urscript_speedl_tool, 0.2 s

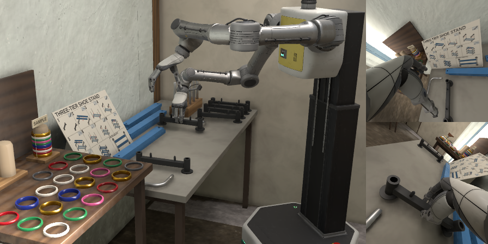R -10 756 2374, 0 100 1, -36 1 -93, 16, tips 16 32 134, 26 65 135, 6 65 135, -11 44 64. L -70 459 1894, 0 100 0, 96 0 28, 104, tips 9 10 133, 25 -112 135, 6 -113 135, -11 -113 131. Base. Camera 809, 0 31 95, 100 0 0

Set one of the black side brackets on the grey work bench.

speedl(in_tool([0.001, 0.002, -0.031, 0.00, 0.00, 0.00]), a=5) # right
rq_move(251) # right
set_thumb([0.000, 0.000, 0.000]) # right
set_index([0.000, 0.000, 0.000]) # right
set_middle([0.000, 0.000, 0.000]) # right
set_ring([0.000, 0.001, -0.009]) # right
speedl(in_tool([0.000, 0.000, 0.000, 0.00, 0.00, 0.00]), a=5) # left
rq_move(0) # left
set_thumb([0.000, 0.000, 0.000]) # left
set_index([0.000, 0.000, 0.000]) # left
set_middle([0.000, 0.000, 0.000]) # left
set_ring([0.000, 0.000, 0.000]) # left
set_base([0.000, 0.000, 0.00])
